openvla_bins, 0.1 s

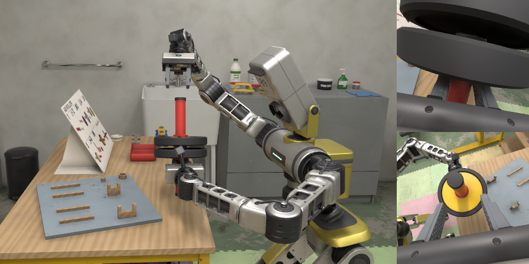R -69 -160 1497, -1 84 -54, -100 -2 -2, 56. L -56 98 1436, -15 -27 95, 99 -1 15, 33. Base. Camera 618, 2 -97 -26

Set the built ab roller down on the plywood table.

127 127 132 128 128 128 130 125 129 132 112 129 127 3 128 128 128
